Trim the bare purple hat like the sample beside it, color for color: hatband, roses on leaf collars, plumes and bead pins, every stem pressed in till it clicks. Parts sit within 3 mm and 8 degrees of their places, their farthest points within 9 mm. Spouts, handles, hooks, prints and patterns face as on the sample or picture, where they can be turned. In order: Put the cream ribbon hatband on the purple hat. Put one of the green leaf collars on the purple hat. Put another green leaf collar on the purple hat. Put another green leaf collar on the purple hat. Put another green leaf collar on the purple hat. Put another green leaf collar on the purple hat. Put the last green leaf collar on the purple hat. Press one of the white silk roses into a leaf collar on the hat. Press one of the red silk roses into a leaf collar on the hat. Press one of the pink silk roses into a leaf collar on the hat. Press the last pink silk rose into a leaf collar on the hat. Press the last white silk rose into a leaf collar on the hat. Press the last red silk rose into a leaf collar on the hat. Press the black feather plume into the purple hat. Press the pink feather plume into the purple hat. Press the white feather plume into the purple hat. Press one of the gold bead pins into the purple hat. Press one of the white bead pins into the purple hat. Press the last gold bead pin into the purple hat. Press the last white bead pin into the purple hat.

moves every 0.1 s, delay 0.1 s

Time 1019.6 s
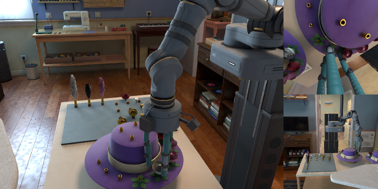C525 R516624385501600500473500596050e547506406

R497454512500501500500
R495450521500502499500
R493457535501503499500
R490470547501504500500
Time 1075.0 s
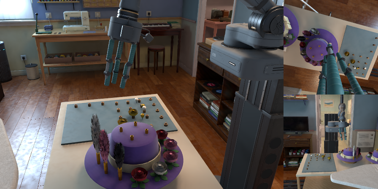C525 R480579430481596482408488537041e549484443

R517536545497502493500
R516537545499502494500
R516537546501502495500
R517536546504503495500
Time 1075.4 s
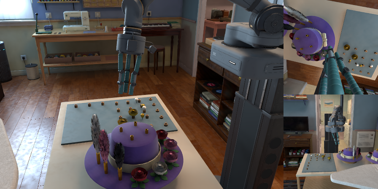C525 R487595450490597476409500540028e543491456

R517536547507503495500
R516536546508503496500
R516536546509503497500
R515534544509503497500e496522516
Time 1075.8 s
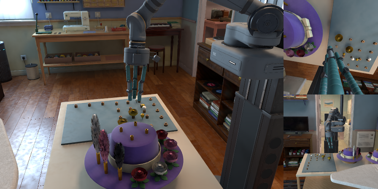C525 R495611470496599484410504544028e539498466

R513529538509502497500
R510525531508502498500
R508522525506502499500
R506521520505501499500
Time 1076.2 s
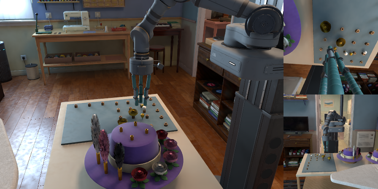C525 R501625487500600495412502548028e537507473

R503518512
R501514503
R500507499
hold
